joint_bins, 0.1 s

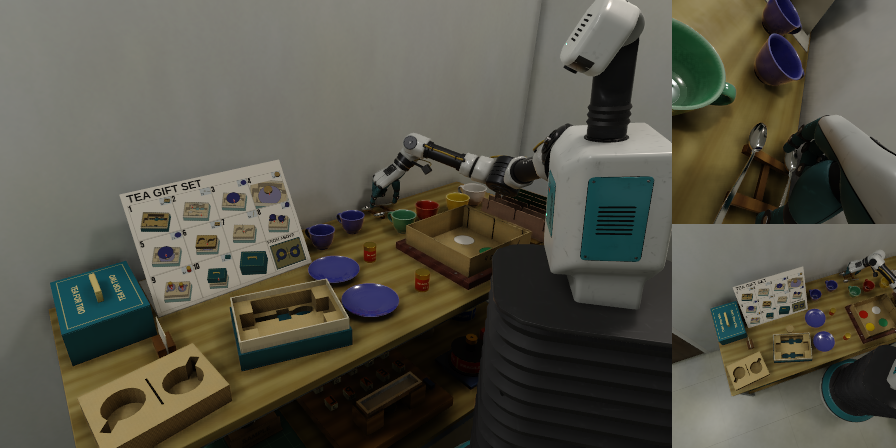R joints 29 56 74 74 -72 -59, 516 -570 44, 15 -19 -97, 78 63 0, 49, tips 15 3 125, 15 90 126, 6 44 74, -10 40 66, -21 39 59. Torso joints 278. Base. Camera 251 887 673, 26 -86 -43, -96 -27 -3

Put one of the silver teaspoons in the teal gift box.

128 128 128 128 128 128 145 128 128 128 128 128 128 128 128 128 128 128 128 128 128 128 128 128 128 128
